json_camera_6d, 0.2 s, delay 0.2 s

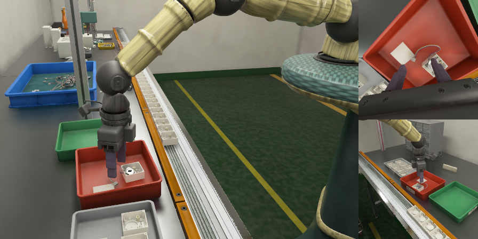R -155 113 732, -6 91 41, 14 -40 90, 59. Camera 476, 2 -91 -42
{"arm": {"position": [-0.155, 0.113, 0.732], "rotation": [-0.988, -0.112, 0.106, 0.143, -0.403, 0.904], "gripper": 0.059}}

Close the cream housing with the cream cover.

{"arm": {"position": [-0.181, 0.137, 0.702], "rotation": [-0.984, -0.010, -0.176, -0.156, -0.412, 0.898], "gripper": 0.059}}
